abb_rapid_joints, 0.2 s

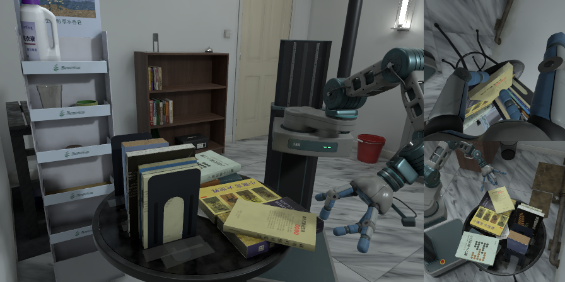R joints -51 27 56 94 54 25 76, 604 54 81, 21 -71 -67, 11 -67 74, 38, tips 0 -29 158, 124 0 138, 0 29 157, -124 0 138. Torso joints 535. Camera 1321 -129 508, -93 -18 -31, -20 98 3
MoveAbsJ [-51.2,26.7,56.0,94.2,53.8,25.1,76.4], vmax, fine, tool0;
g_MoveTo 38.4;
Set_thumb [0.0,-28.7,157.7];
Set_index [123.7,0.0,138.4];
Set_middle [0.0,28.6,157.1];
Set_ring [-124.1,0.0,137.9];
Set_torso [535.4];

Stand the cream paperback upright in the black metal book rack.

MoveAbsJ [-51.3,25.8,60.3,96.8,53.3,17.8,75.1], vmax, fine, tool0;
g_MoveTo 38.8;
Set_thumb [0.0,-28.3,157.2];
Set_index [123.9,0.0,138.2];
Set_middle [0.0,29.0,156.7];
Set_ring [-123.8,0.0,138.3];
